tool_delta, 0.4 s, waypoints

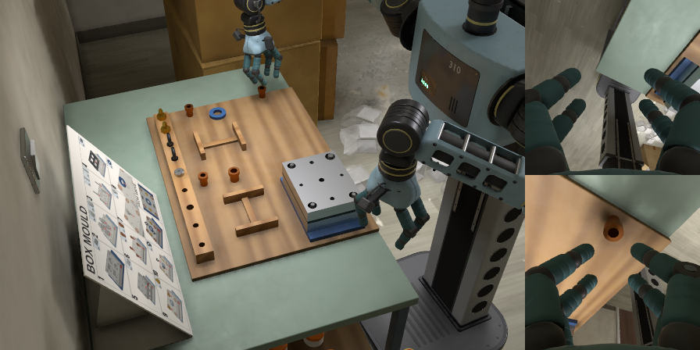R -26 947 1426, 15 98 -15, 67 1 74, 35, tips 18 -25 131, 19 25 131, -19 25 131, -19 -25 131. L 194 790 709, 1 100 0, -71 0 70, 61, tips 19 39 131, 19 -39 131, -19 -38 131, -19 38 131. Base. Camera 1037, -2 68 73, 100 4 0

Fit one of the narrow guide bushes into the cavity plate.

R507502540500500500501t500500500i500500500m500500501r500500501 L500500500500500500501r500500500 B500500500
